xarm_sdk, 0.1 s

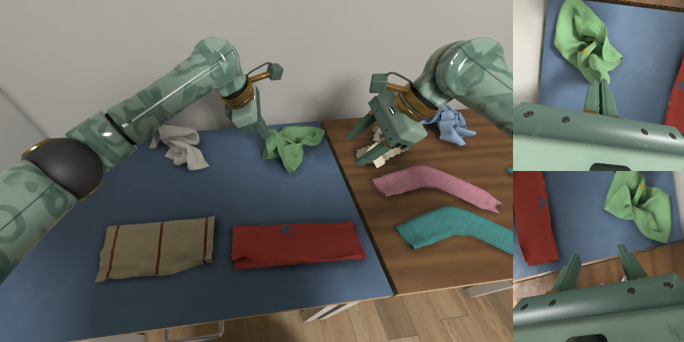R 529 -220 920, 7 43 -90, 99 9 12, 60. L 602 -19 898, 12 -43 -89, -99 -4 -11, 2. Base. Head 0 52. Camera 172 0 1292, 62 0 -79, 0 -100 0
right.set_servo_cartesian([528.9, -219.6, 920.1, 172.5, -24.9, 98.6])
right.set_gripper_position(461)
left.set_servo_cartesian([601.8, -19.2, 897.9, -172.7, -25.6, -90.6])
left.set_gripper_position(15)
base.move(0.0, 0.0, 0.0)
head.move(0.1, 52.0)

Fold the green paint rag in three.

right.set_servo_cartesian([523.8, -224.9, 923.9, 173.2, -31.0, 98.7])
left.set_servo_cartesian([596.9, -25.1, 936.5, -170.6, -22.1, -90.0])
left.set_gripper_position(30)
